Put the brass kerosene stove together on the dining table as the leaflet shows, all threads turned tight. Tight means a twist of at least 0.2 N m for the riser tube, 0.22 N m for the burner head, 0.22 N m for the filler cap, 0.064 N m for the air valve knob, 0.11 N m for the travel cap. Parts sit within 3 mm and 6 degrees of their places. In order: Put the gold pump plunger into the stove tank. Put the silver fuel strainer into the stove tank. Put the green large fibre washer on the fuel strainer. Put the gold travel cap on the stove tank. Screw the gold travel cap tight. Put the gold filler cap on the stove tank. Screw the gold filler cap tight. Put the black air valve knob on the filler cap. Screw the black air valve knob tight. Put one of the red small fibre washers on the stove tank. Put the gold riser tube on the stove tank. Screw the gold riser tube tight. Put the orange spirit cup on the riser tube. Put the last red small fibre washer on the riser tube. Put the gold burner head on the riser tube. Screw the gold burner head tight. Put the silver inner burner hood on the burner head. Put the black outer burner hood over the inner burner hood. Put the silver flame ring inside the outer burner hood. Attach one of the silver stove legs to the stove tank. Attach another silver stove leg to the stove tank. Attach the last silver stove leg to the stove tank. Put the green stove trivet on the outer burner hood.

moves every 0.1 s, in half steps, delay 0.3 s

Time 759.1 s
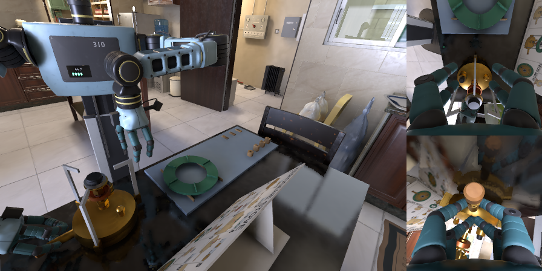C531 R411620322569563536434534567015t519483630i519514630m481505630r481495630e324559355 L457578363499600502570502429060t519539631i519463631m481462631r481537631e510515418

Ri501479489 L634574552497480496500
Ri501479489 L637576541497480494500e516520589
Ri501479489 L638582533497480494500e510514571
Ri501479489 L631586526497482494500
Ri501479489 L610592519497486496500
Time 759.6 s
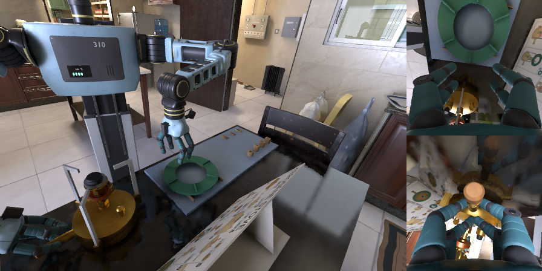C531 R411620322569563536434534567015t519484630i519514630m481505630r481495630e324559355 L484592377501600499580499440061t519539631i519462631m481461631r481539631e521522443

Ri501479490 L583592513497490496500
Ri501479490 L549578507
Ri502479489 L525556505
Ri502479489 L508532501
Ri502479489
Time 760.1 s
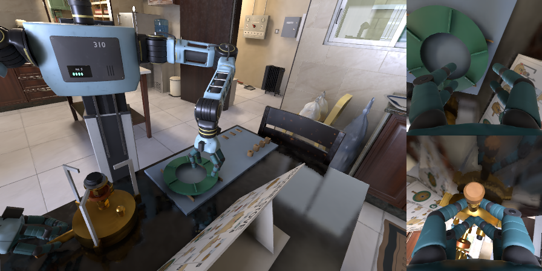C531 R411620322569563536434534567015t519484630i519514630m481505630r481495630e324559355 L509610382502600498586497449061t519539631i519462631m481461631r481539631e522526453

Ri502479489
Ri502479489
Ri502479490
Rt499513495i502479490
Ri502479490
